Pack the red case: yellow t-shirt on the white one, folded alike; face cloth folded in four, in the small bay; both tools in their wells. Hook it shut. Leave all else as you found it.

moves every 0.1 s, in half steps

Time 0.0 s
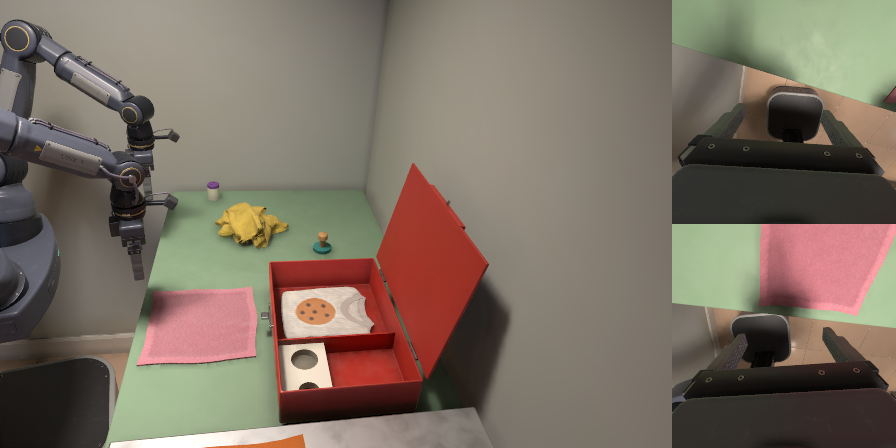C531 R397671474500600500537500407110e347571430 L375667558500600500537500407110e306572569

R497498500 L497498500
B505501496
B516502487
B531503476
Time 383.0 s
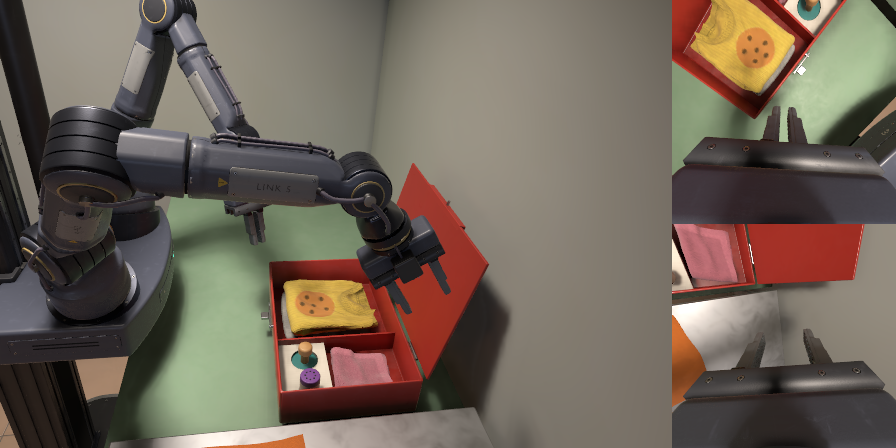C531 R544618393553584510583446515055e436558372 L464656482519596479427500431010e411541524

R532488583500500494500 L471508533497494495500
R532488583500500494500 L471506533495494496500
R532488585502500494500 L471506533494496495500
R532486583502500494500 L470508535494496495500
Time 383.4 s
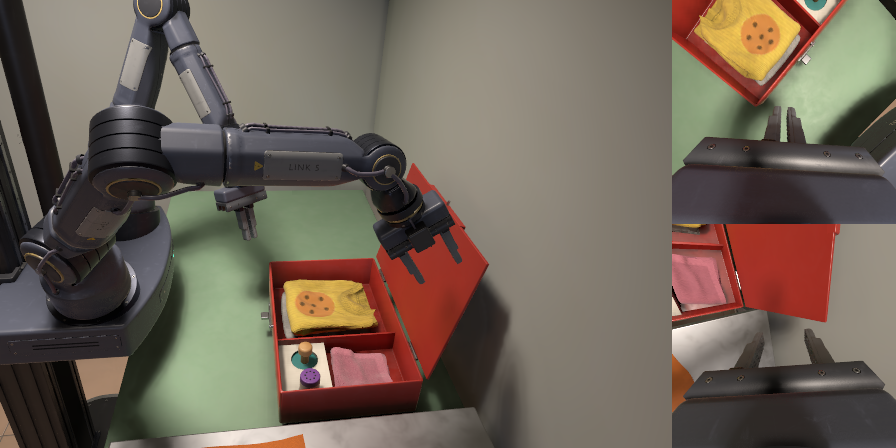C531 R552615411556582510581443514058e445560379 L459658489524594477430500429004e406540529

R531486581500500494500e540516537 L471508533494496495495
R532488580500500494500 L474508533495496493500
R533488581501500493503 L471508533495494493500
R529488574501500493500 L473508532495494496500
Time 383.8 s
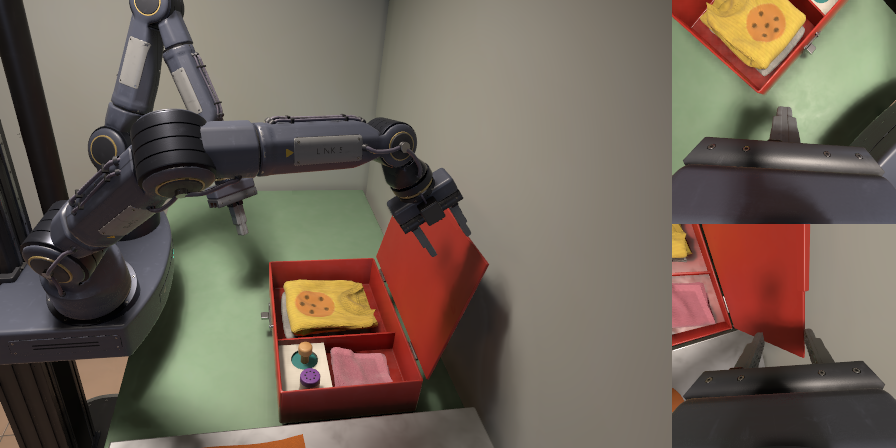C531 R559613428559580511579440514058e454563388 L453660496529592474433500426000e402540535

R517490548 L483504520497498497500
hold
hold
hold
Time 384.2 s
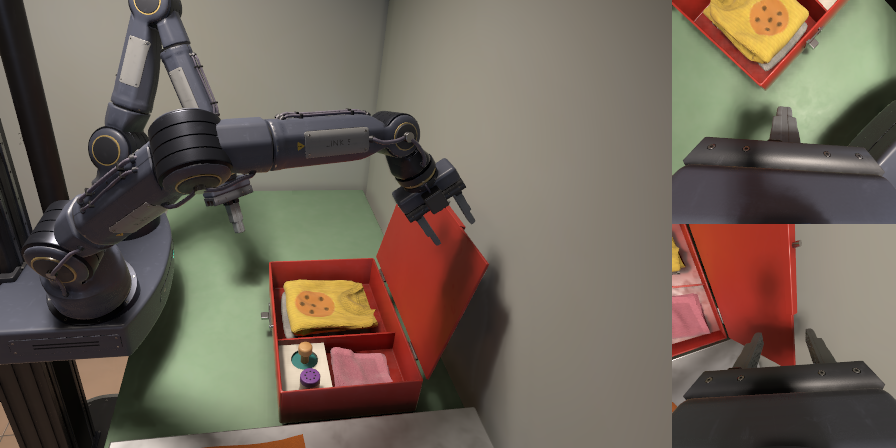C531 R562612435561579511578439514061e456564392 L451661499531591473433500426000e400540538

L497500500
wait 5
L498500499
hold
hold
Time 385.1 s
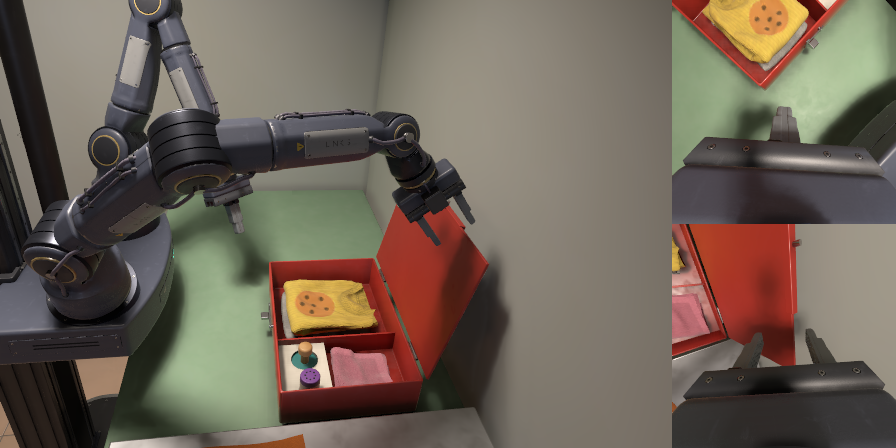C531 R562612434561579511578438514061e456564392 L451661499530591473433500426000e401540538

hold
R503512500500500500491
R507524501
R510524501
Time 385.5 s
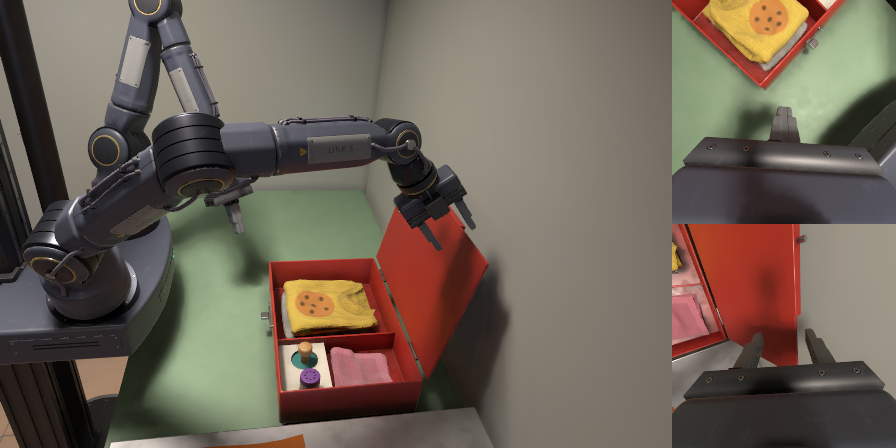C531 R563615435561579511578439514061e457565392 L451661499530591473433500426000e401540538

R512518502
R510516503
R510516503
R510514503
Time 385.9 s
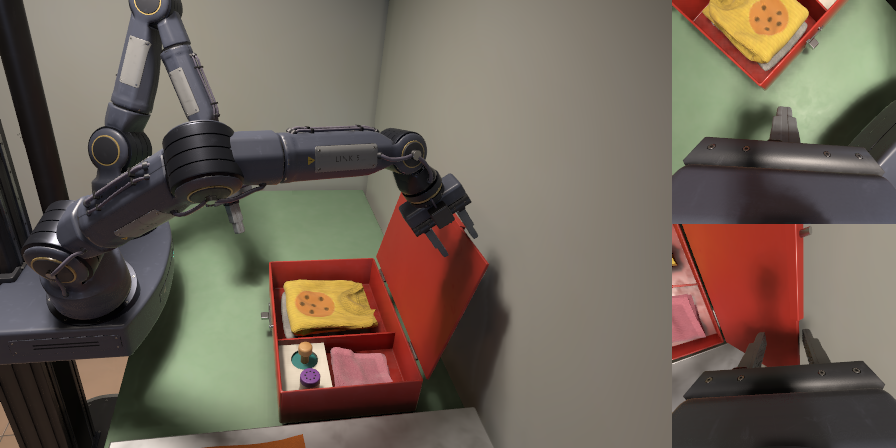C531 R565619435561579511578439514052e460568393 L451661499530591473433500426000e401540538

R510516503
R506510502
hold
hold
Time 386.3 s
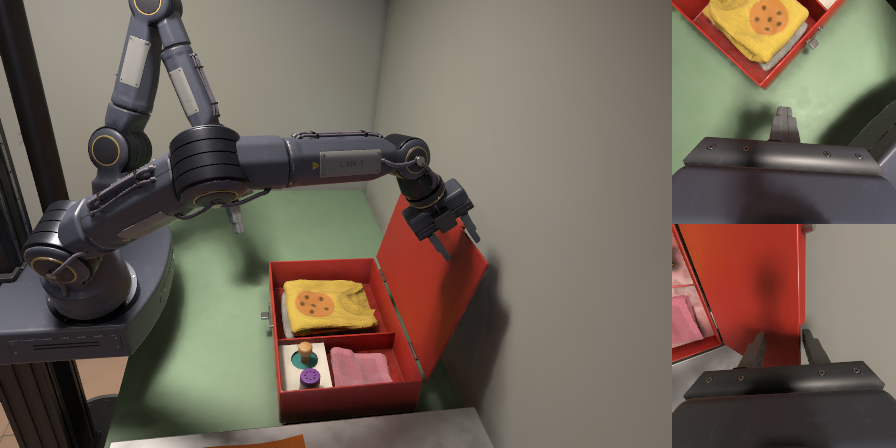C531 R567621435561579511578438514052e461569394 L451661499530591473433500426000e401540538

R493494499500500500493
R488492498500500500487
R487492497
R487494497499500502485
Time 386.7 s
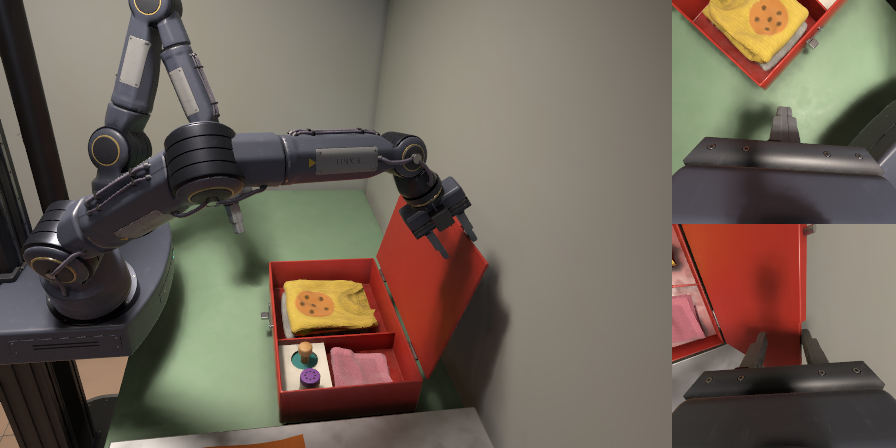C531 R566620435561579511577438514042e460568393 L451661499530591473433500426000e401540538

R484494497
R483498499500500503500
R483496499
R481494497500500500496
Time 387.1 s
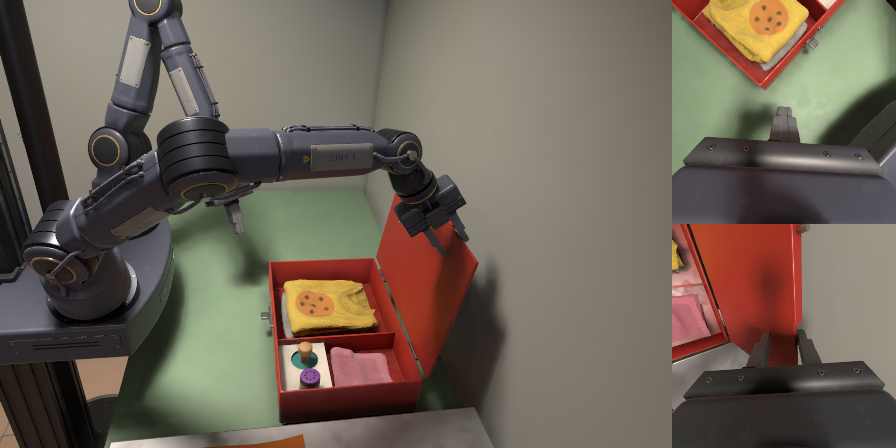C531 R563619435560580511578439514034e458566392 L451661499530591473433500426000e401540538

R480494496499500502500
R478494495
R477494496500500503500
R479494497
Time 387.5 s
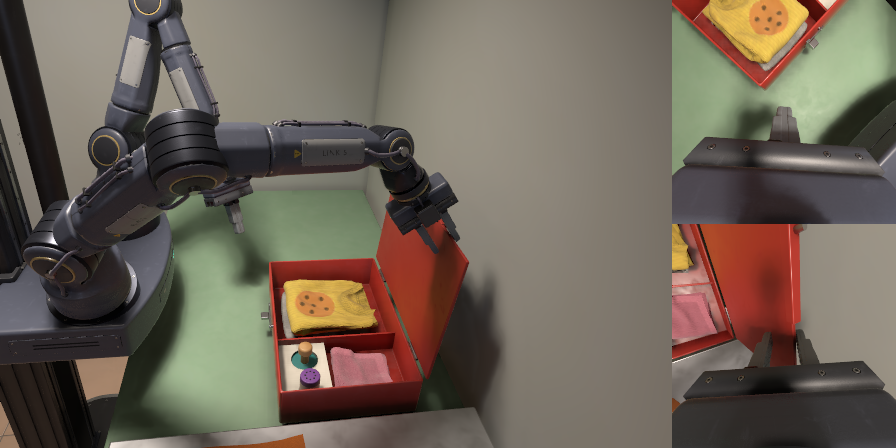C531 R559619434559580510579441514034e455564391 L451661499530591473433500426000e401540538

R486496498
R494498500500500500497
R497498500500500500497
hold
hold
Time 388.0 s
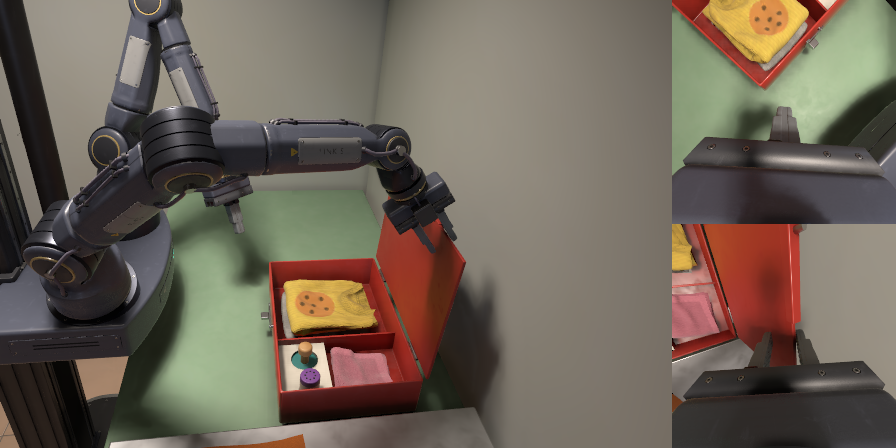C531 R557618433558581510579441514034e454563390 L451661499530591473433500426000e401540538

R497500500
hold
hold
R487498500499500502500
R476496498499500502497
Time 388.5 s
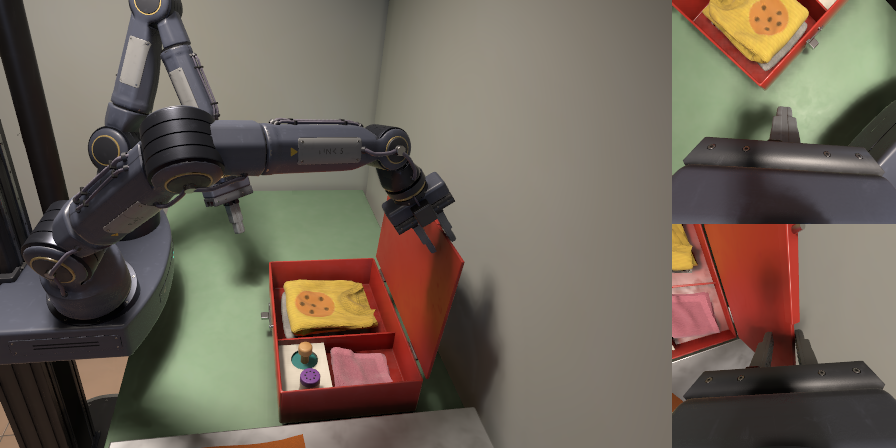C531 R556619433558581510580441514031e454562390 L451661499530591473433500426000e401540538

R470496495500500503500
R471496494500500503496
R473498495
R473498495499500502500
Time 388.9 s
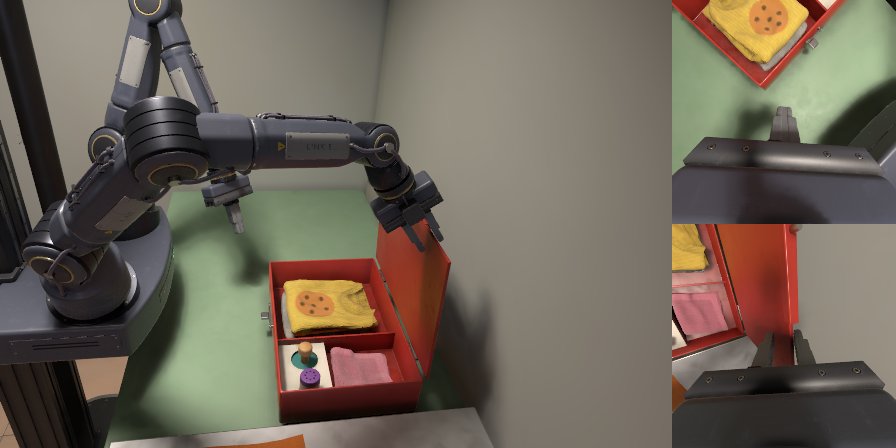C531 R551618433557582510581443514028e450559388 L451661499530591473433500426000e401540538

R473498495500500503500
R473498495500500503497
R474500496
R476500498
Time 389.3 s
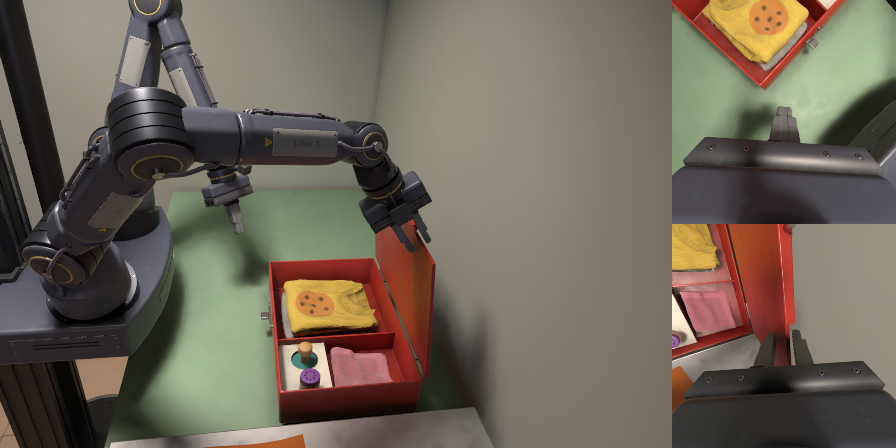C531 R545618431555583510581444515024e446557387 L451661499530591473433500426000e401540538

R477500496
R477502496e489496488
R477502496
R477502496500500500496
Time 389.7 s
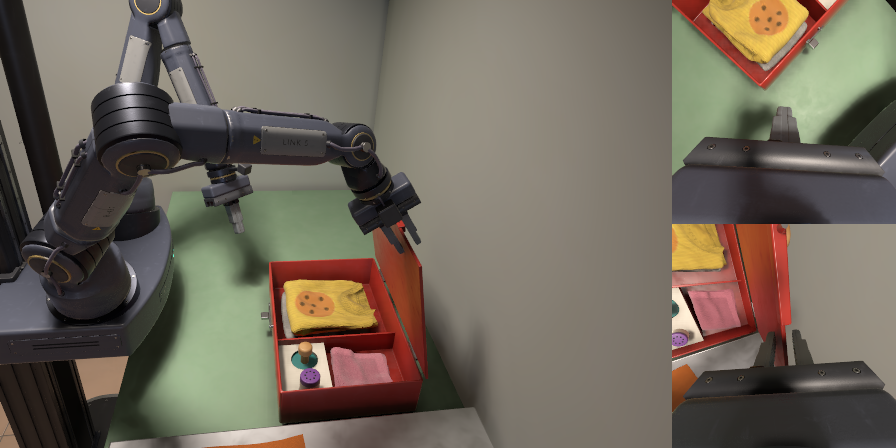C531 R541619431555583510582444515024e443555385 L451661499530591473433500426000e401540538

R465504494
R454508492500500500494
R450512491
R450514491
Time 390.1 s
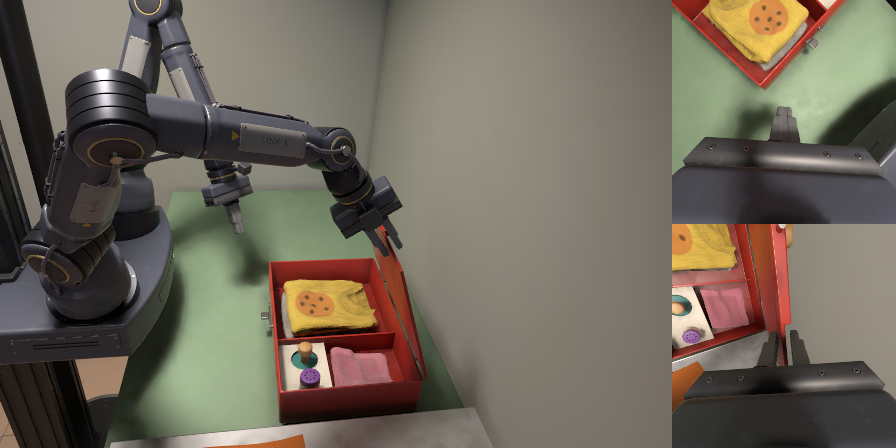C531 R534621429555583510581444514018e436551383 L451661499530591473433500426000e401540538

R450516491500500500500
R452518491500500497500
R454522492501500496500
R453524494501500496500
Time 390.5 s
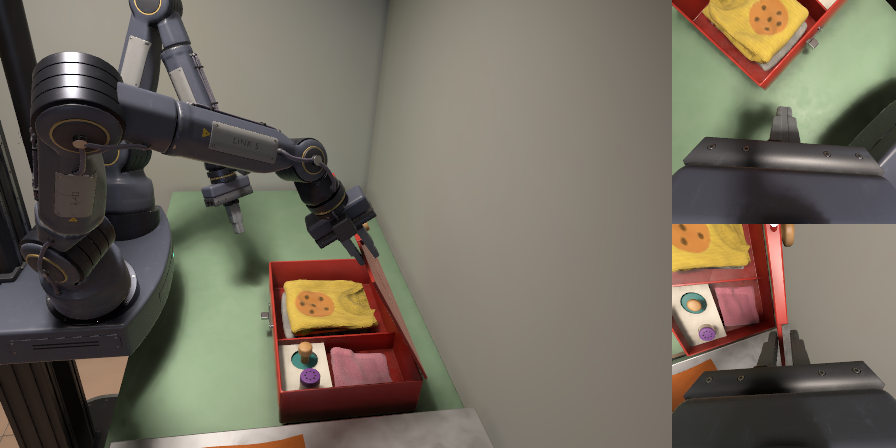C531 R523625427556582510581443514018e428547382 L451661499530591473433500426000e401540538

R456524494501500493500
R457528492501500493500
R457528492501500493500
R458530493501500493500
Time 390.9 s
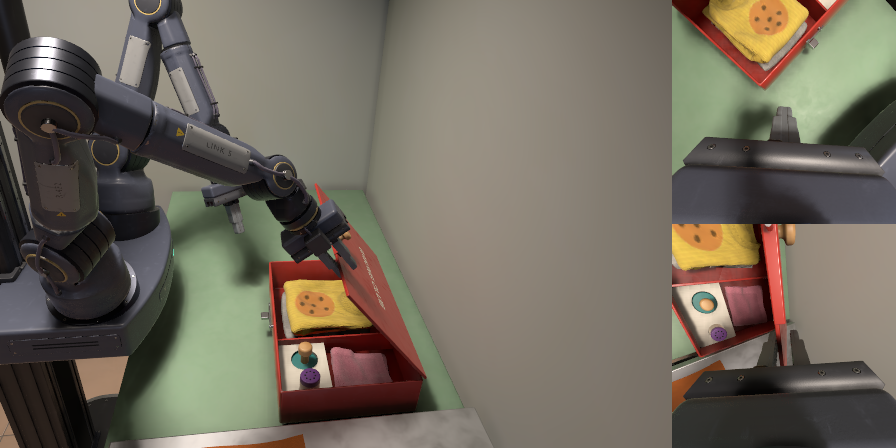C531 R514631426560579511578439514018e421544383 L451661499530591473433500426000e401540538

R461532493501500493500
R464534493501500493500
R464538493500500494500
R464538493500500494500
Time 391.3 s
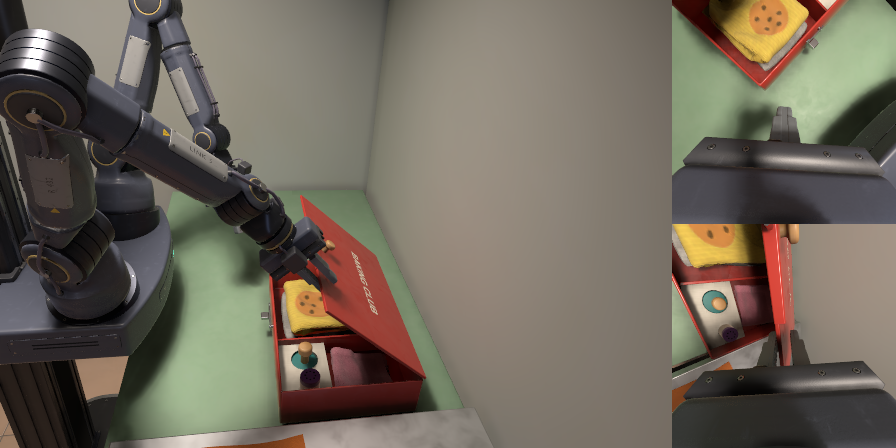C531 R505640424565575511574434514018e419543385 L451661499530591473433500426000e401540538

R467538496502500494500
R470542495502500494503
R473540495501500496500
R474540496501500496504
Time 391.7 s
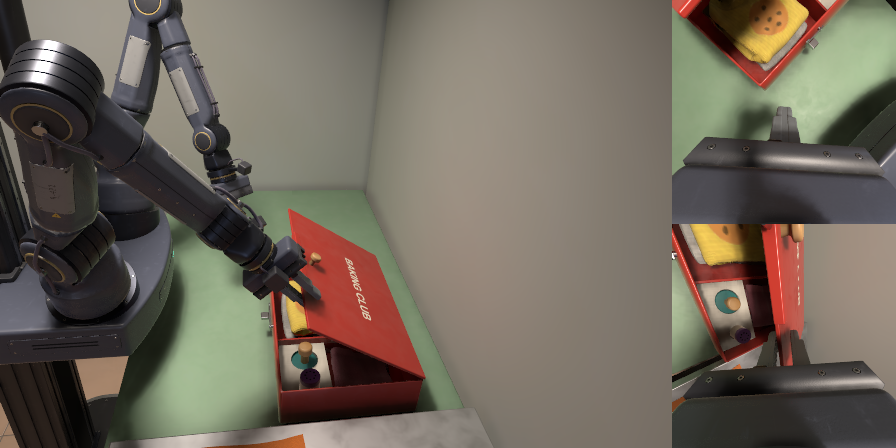C531 R498649423567573512572432513018e423545382 L451661499530591473433500426000e401540538

R477544496
R479546497500500497500
R480544496498500496500
R480546496500500497504
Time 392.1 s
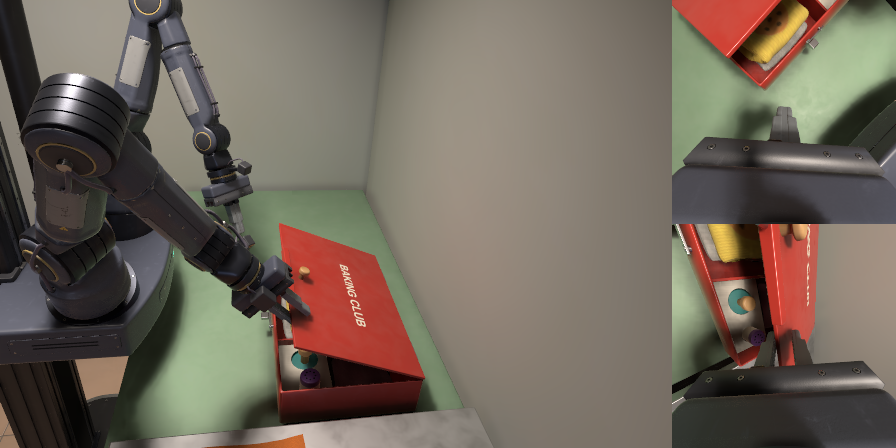C531 R494658422569572512571430513022e432553375 L451661499530591473433500426000e401540538

R483542499
R487540500
R490538499
R490536499
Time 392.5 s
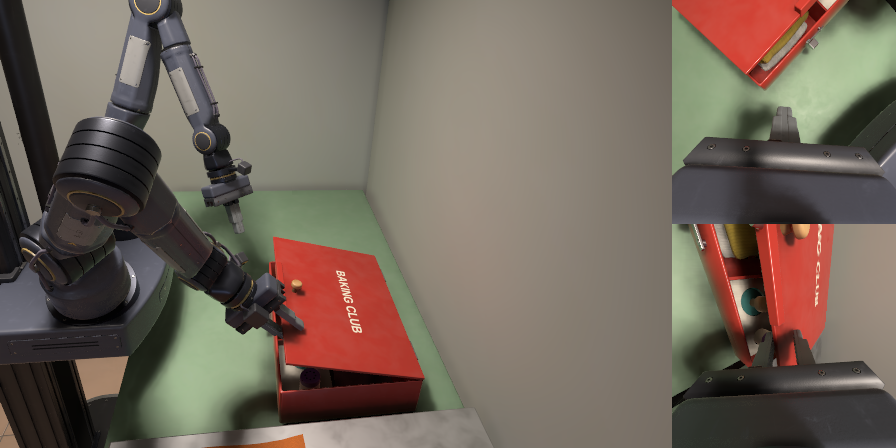C531 R491668422569571512570430512027e441562370 L451661499530591473433500426000e401540538

R493524499
R497506500501498498503
hold
R500498500500500500500
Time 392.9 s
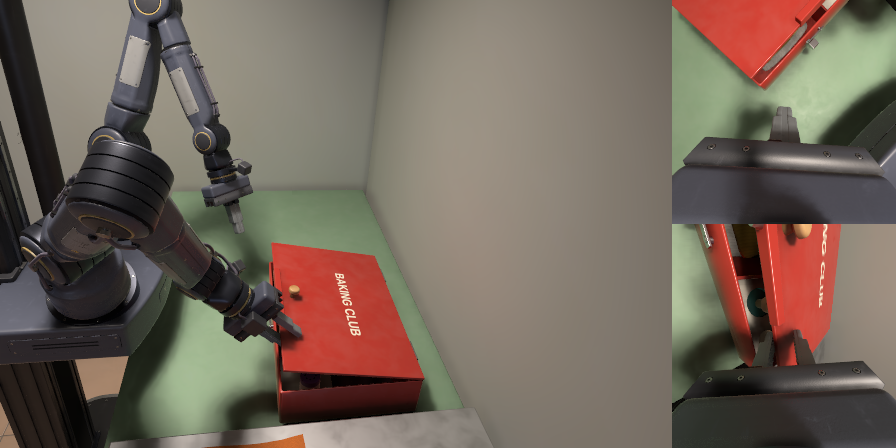C531 R490671421570570513569429512027e443567368 L451661499530591473433500426000e401540538

hold
hold
hold
hold
R494504500
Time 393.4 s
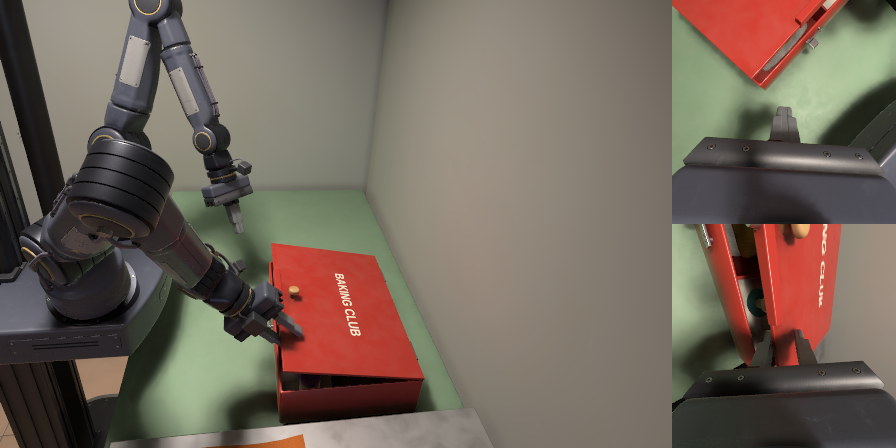C531 R491671421570571513570429512030e443566368 L451661499530591473433500426000e401540538

R490510499
R488514498e507528480
R488512498e503536471
R490510499e502534473
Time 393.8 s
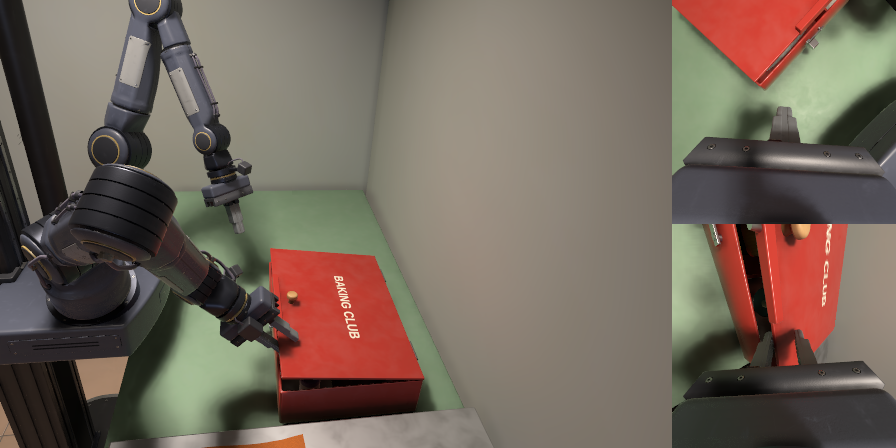C531 R488674421569571513570429512030e445572364 L451661499530591473433500426000e401540538

R493506499e501528477
R493506499e500526482
R493506499e498526480
R493506499e498528480
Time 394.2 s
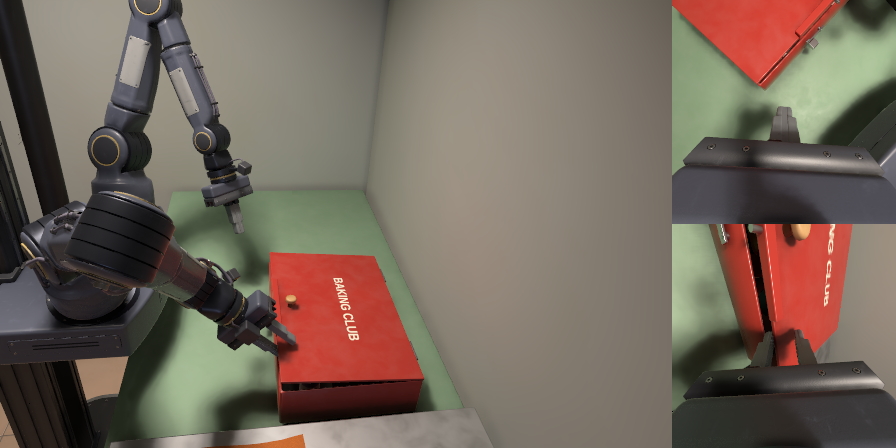C531 R487676421569571513570429512030e445578360 L451661499530591473433500426000e401540538

R493504499e497528482
R492504501e497524485
R492502501e498518487
R492500501e496516489
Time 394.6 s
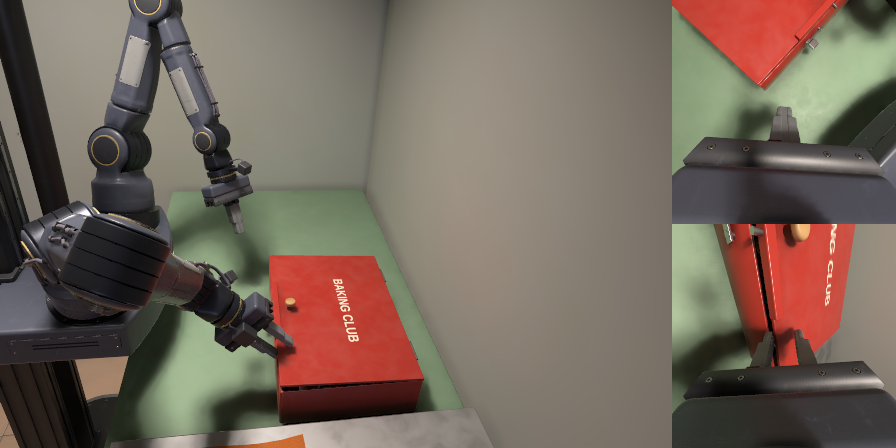C531 R486677421569571513570429512030e444583356 L451661498530591473433500426000e401540538

R493500499e495514488
R493500499e493514489
R492498501e495514488
R490498499e493514489
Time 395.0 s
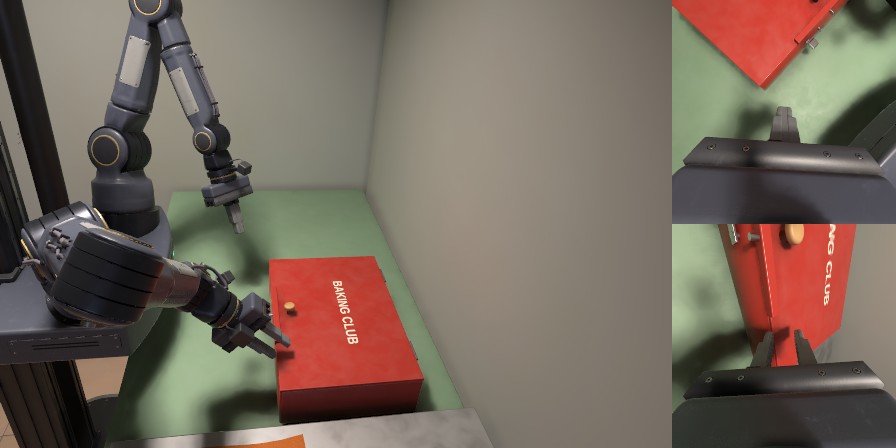C531 R485678420570571513570429512030e443586353 L451661499530591473433500426000e401540538

R488498498e492512488
R486498498e491514489
R486496498e491508489
R486488498499500504500e487482502
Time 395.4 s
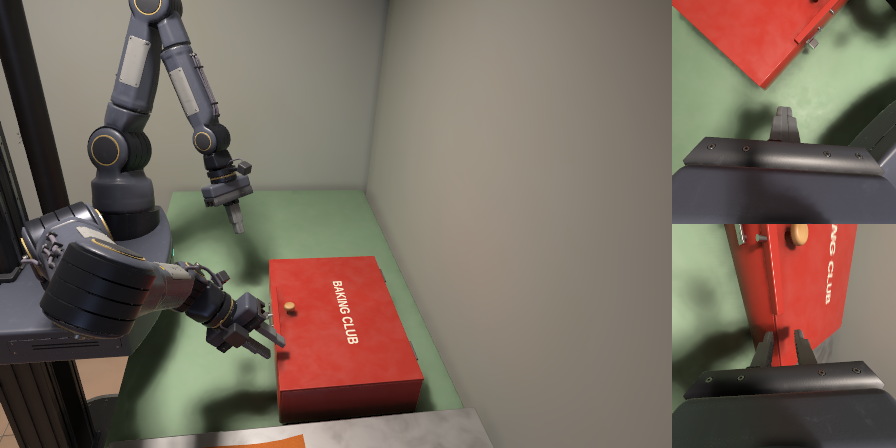C531 R482677420569571513570430512030e441588351 L451661498530591473433500426000e401540538

R483482499498500509500e484456513
R483478499497500510500e483442520
R483478499497500510500e480444520 L497498500
R488486498499500507500e485462514
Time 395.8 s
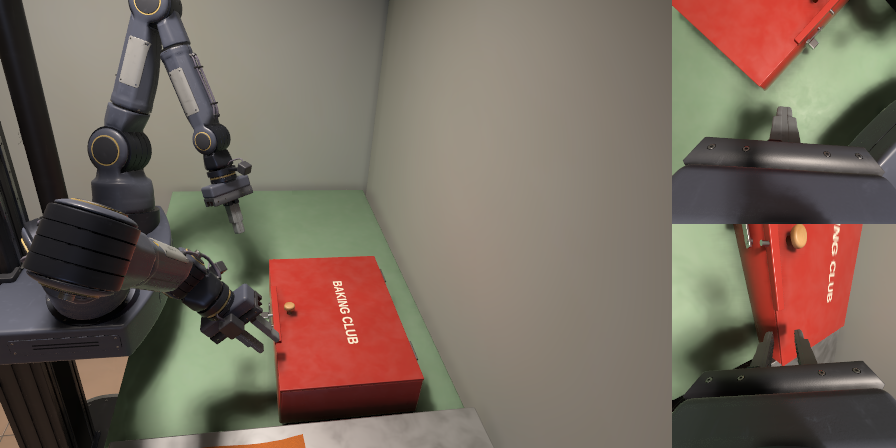C531 R479673419564576511575435514030e437577354 L451661498530591473433500426000e401540538

R494494500e495486506
Re500498500
hold
R500500500499500502490 L500502497500500497500
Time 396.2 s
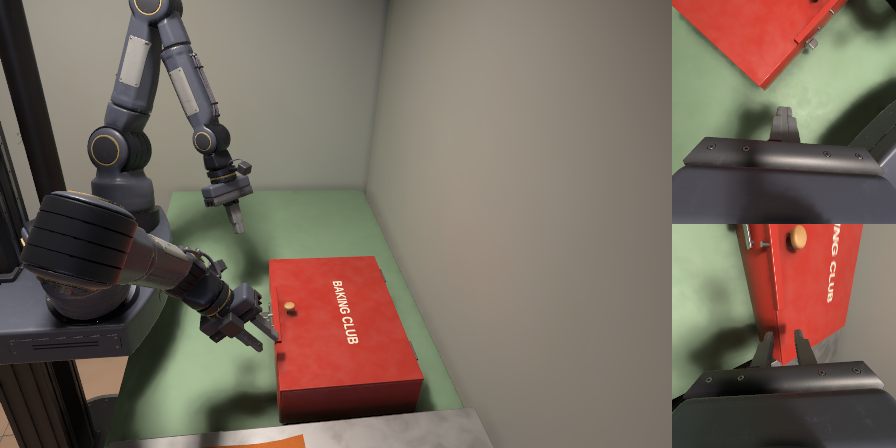C531 R479673419563577512575436514030e436575355 L451661498531591473433500426000e401540538

R510502501498500506500 L503516479499506492500
R520502501498500512480 L509532458499512483500
R523502501497500516500 L512538449498516477500
R523502501497500516489 L513538448500516476500
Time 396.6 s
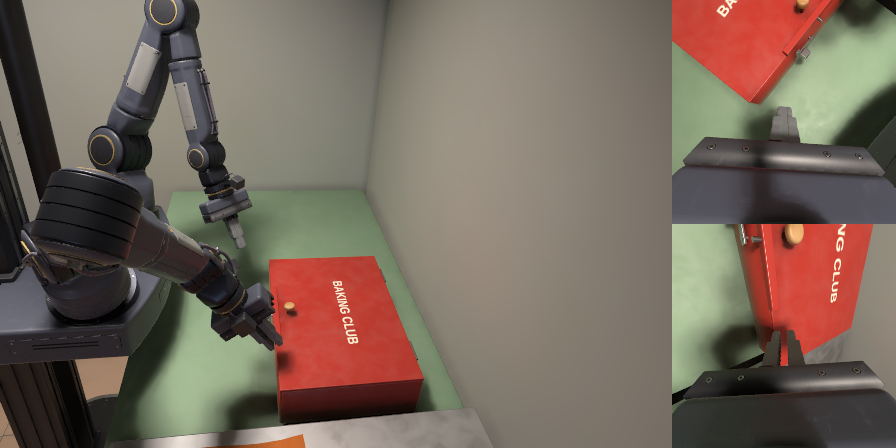C531 R483674419556582510581443515002e437571359 L454668490539587469427509432000e413542528

R524500502497500516500 L512538449500516476500
R523500501498500514500 L512540449498516477500
R519504503498500512500 L515540455495514478500
R512510502499500510500 L520538462491512477500
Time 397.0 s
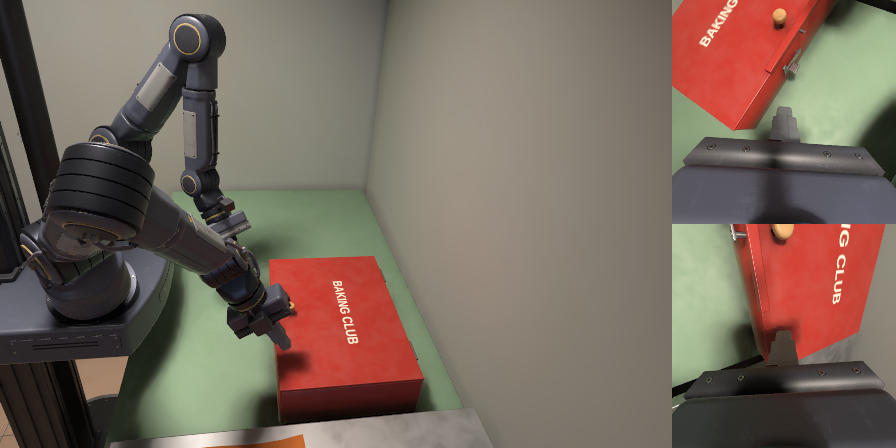C531 R488675420548587509586451516000e439566365 L457677479549579463423520440000e430551511

R507510504498500509500 L520538464490512478500
R507510504498500509500 L519538466488512480500
R507510504498500509500 L517538467488510480500
R509512502498500509500 L519538469490510478500
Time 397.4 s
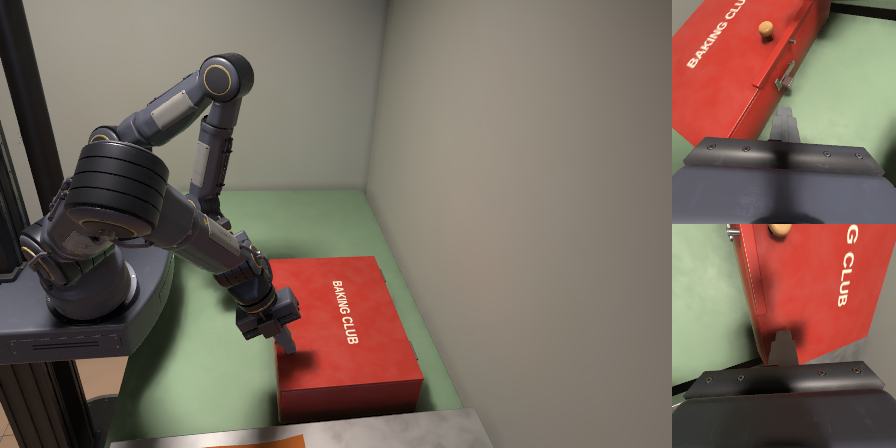C531 R490677420542590508589457516000e442566368 L461684473556569454421526444000e446568504

R509510502498500509500 L519538466490512478500
R506510502498500509500 L516536469491512479500
R502510504 L508522481
R500508503 L502504494498502496500
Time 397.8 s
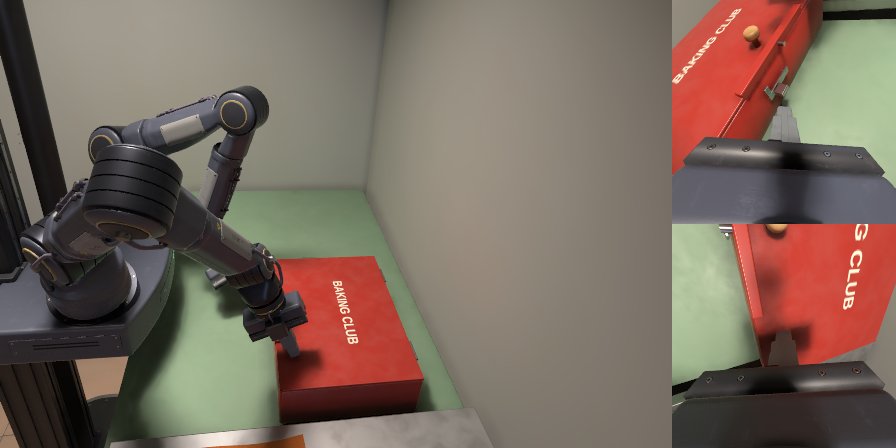C531 R492680420537593507591462517000e446568369 L465692466561558446421534448000e454583499

R497504500500500500500
hold
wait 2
L504506495
R497502500 L512512489
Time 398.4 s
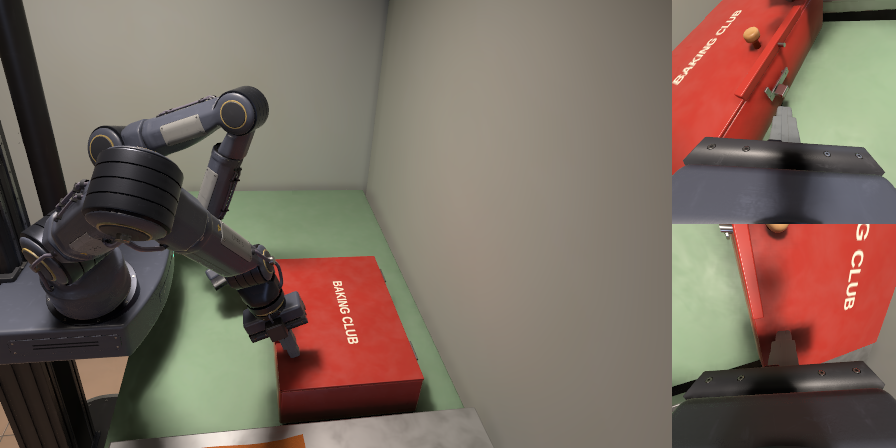C531 R492680420537593507591462517000e446568369 L465692466561558446421534448000e454584499

L516516485
R497504500 L516516485
R497506500 L516514485
L515514486
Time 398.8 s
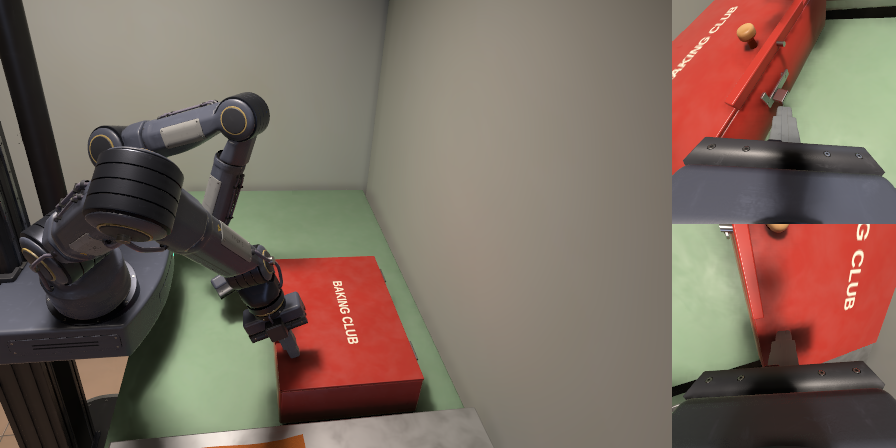C531 R492680420537592507591462517000e446568369 L469695462561558446421534448000e455587497

L509508492
hold
L499498502
hold
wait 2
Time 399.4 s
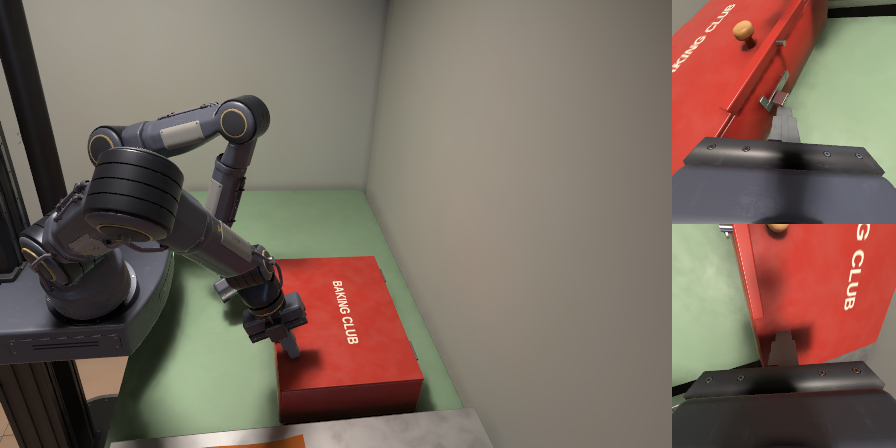C531 R492680420537592507591462517000e446568369 L470697461561558446421534448000e455587496

L499494502
L499490502
L497488500
L497488500
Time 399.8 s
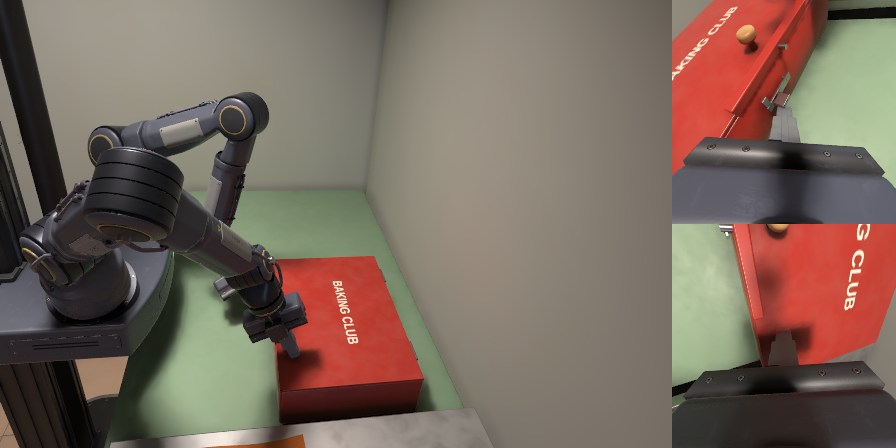C531 R492680420537592507591462517000e446568369 L470695461561558446421534448000e455586496

L498484499
L498484499
L500484497
L498484496
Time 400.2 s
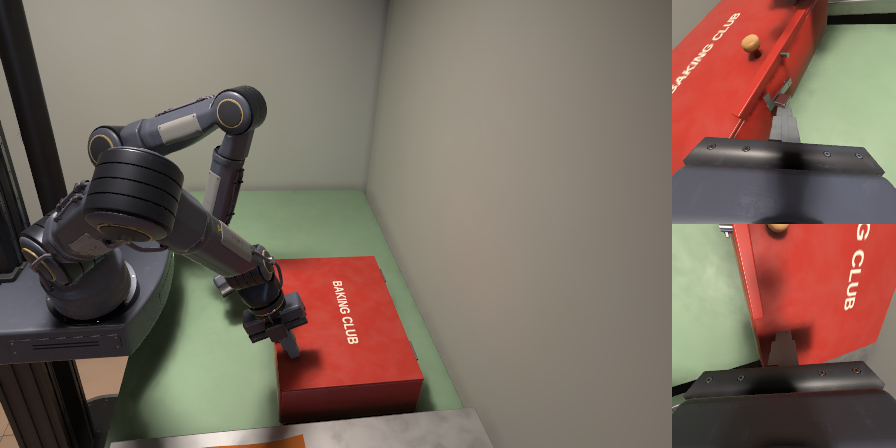C531 R492680420537592507591462517000e446568369 L470693461561558446421534448000e453583497

L500484494
L500486494
L500486494
L500486494
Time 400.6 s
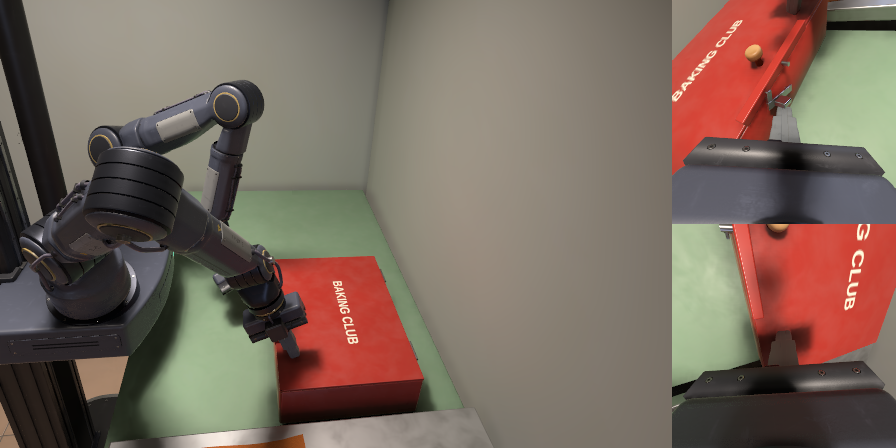C531 R492680420537592507591462517000e446568369 L471690460561558446421534448000e452580497

L501486493
L501486493
L501488493
L500490494
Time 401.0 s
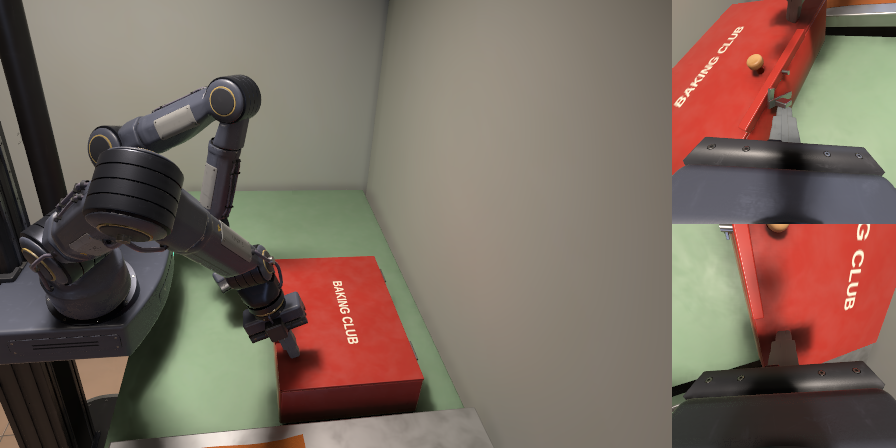C531 R492680420537592507591462517000e446568369 L471687459561558446421534448000e450577497

hold
hold
L498498499
hold
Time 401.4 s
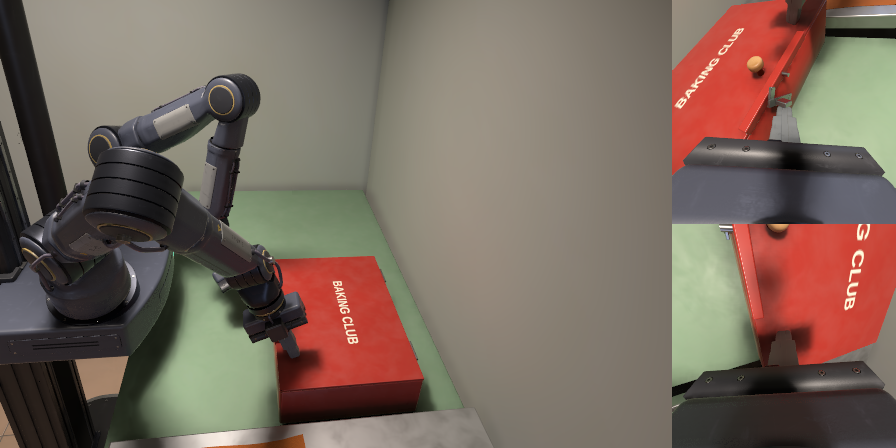C531 R492680420537592507591462517000e446568369 L471687458561558446421534448000e450576496

hold
L500494497
L501492493
L499492492
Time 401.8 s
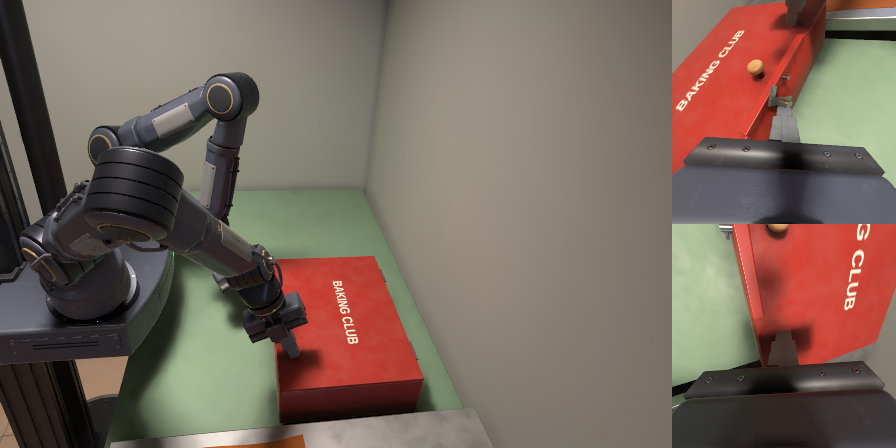C531 R492680420537592507591462517000e446568369 L471686458561558446421534448000e449576496

L499492492
L499492492
L499492489
L501494490
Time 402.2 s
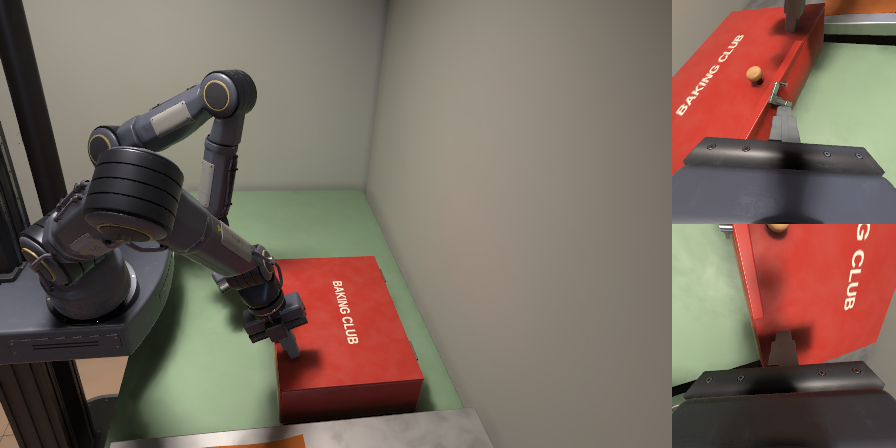C531 R492680420537592507591462517000e446568369 L471685456561558446421534448000e448574495

L501494490
L499496492
L501496493
L501498493
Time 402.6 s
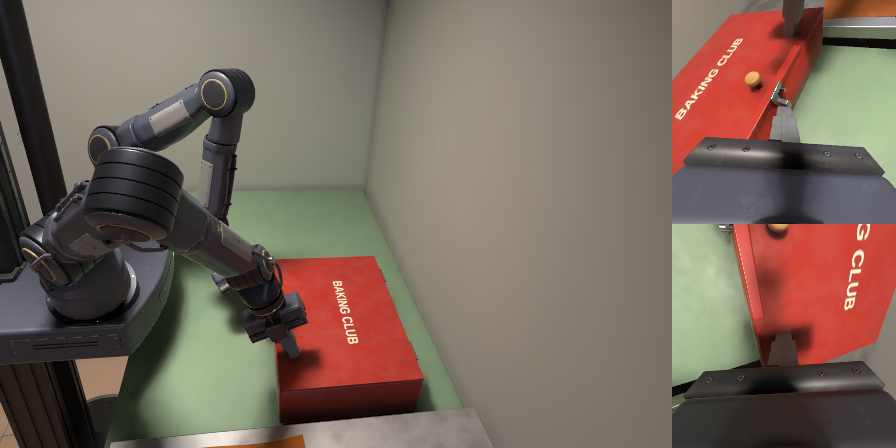C531 R492680420537592507591462517000e446568369 L472684454561558446421534448000e447573494

L501498493
L501498493
L501498493
hold
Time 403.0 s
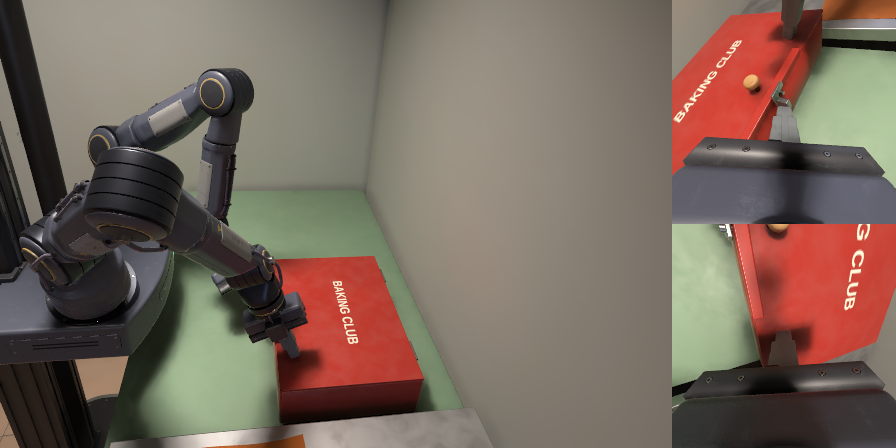C531 R492680420538592507591462517000e446568369 L472684453561558446421534448000e447573493

hold
L501498496
L501498493
hold
L501498490
hold
